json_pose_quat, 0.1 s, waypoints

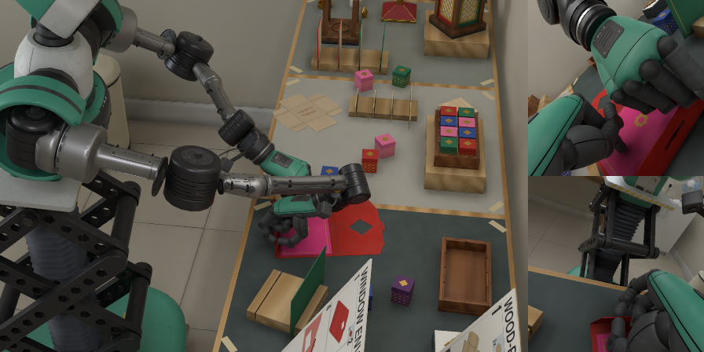R 486 -167 11, -27 -18 -95, -88 44 17, 0, tips 17 43 104, 19 58 108, 6 45 63, -10 43 56, -22 41 51. L 530 -59 14, 23 -12 -97, -88 41 -26, 0, tips 36 -82 88, 17 -49 125, 6 -44 74, -10 -40 66, -22 -38 60. Base. Camera 507 -1488 1262, -3 78 -63, 100 2 -2
{"right": {"position": [0.486, -0.167, 0.011], "rotation": [0.165, 0.530, -0.832, 0.003], "gripper": 0.000, "thumb": [0.017, 0.043, 0.104], "index": [0.019, 0.058, 0.108], "middle": [0.006, 0.045, 0.063], "ring": [-0.010, 0.043, 0.056], "little": [-0.022, 0.041, 0.051]}, "left": {"position": [0.530, -0.059, 0.014], "rotation": [0.067, -0.533, 0.836, -0.113], "gripper": 0.000, "thumb": [0.036, -0.082, 0.088], "index": [0.017, -0.049, 0.125], "middle": [0.006, -0.044, 0.074], "ring": [-0.010, -0.040, 0.066], "little": [-0.022, -0.038, 0.060]}, "base": [0.000, 0.000, 0.000]}

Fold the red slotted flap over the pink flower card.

{"right": {"position": [0.489, -0.168, 0.010], "rotation": [0.165, 0.528, -0.833, 0.002], "thumb": [0.019, 0.049, 0.101], "index": [0.020, 0.049, 0.102], "middle": [0.006, 0.044, 0.064], "ring": [-0.010, 0.044, 0.055], "little": [-0.021, 0.041, 0.051]}, "left": {"position": [0.529, -0.057, 0.001], "rotation": [0.062, -0.534, 0.837, -0.102], "thumb": [0.035, -0.083, 0.087], "index": [0.017, -0.045, 0.124], "little": [-0.022, -0.038, 0.061]}, "base": [0.000, -0.001, 0.000]}
